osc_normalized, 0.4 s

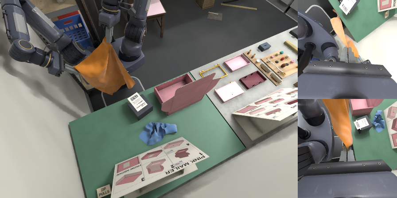R 270 -198 1140, 11 58 -81, 99 -8 8, 2. L 268 10 1261, 13 -36 -93, 74 -59 33, 2. Base. Camera 859 -40 1754, -42 16 -89, 41 91 -3

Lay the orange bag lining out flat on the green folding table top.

[0.039, -0.325, 0.352, -0.482, -0.179, -0.253, 0.92, 0.011, -0.098, -0.111, -0.158, 0.175, 0.490, 0.92, 0.000, 0.000, 0.000]
